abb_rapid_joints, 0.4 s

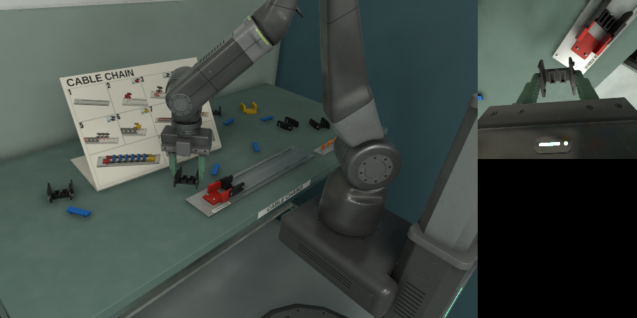R joints -52 31 103 1 48 96, 357 273 94, -2 -1 -100, -70 -71 3, 56. Torso joints 478. Base. Camera -262 686 593, 63 -59 -52, -65 -76 8
MoveAbsJ [-51.6,30.9,102.8,0.7,47.6,95.7], vmax, fine, tool0;
g_MoveTo 55.8;
Set_torso [478.3];
Set_base [0.0,0.0,0.0];

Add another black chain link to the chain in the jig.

MoveAbsJ [-39.3,24.5,114.2,1.2,44.0,108.6], vmax, fine, tool0;
g_MoveTo 46.0;
Set_base [-0.2,0.1,0.0];
